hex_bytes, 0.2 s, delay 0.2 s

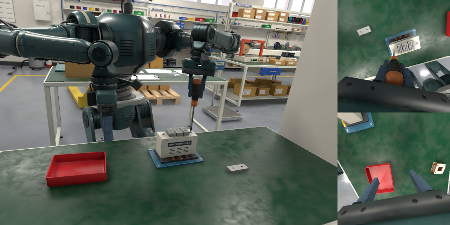R -153 281 578, 2 100 -1, 35 -2 -94, 80. L 115 217 793, 0 100 0, -98 0 18, 29. Base. Camera 470, 3 35 94, 100 -8 0

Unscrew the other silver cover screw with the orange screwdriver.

80080080080080080044C7F97FB802800802D9BFE0800800800
